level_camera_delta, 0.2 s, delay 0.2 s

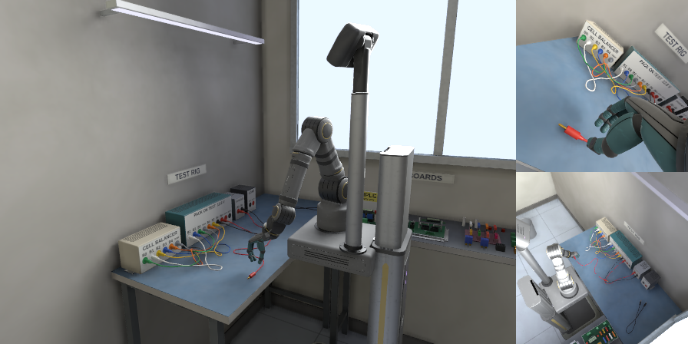R -18 570 1097, -5 99 -9, -73 3 68, 19, tips 13 23 104, 18 55 105, 3 55 105. Base. Camera 625, 0 22 98, 100 2 0

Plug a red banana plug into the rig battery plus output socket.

R488531489500482500499t500500500i500500500m500500500
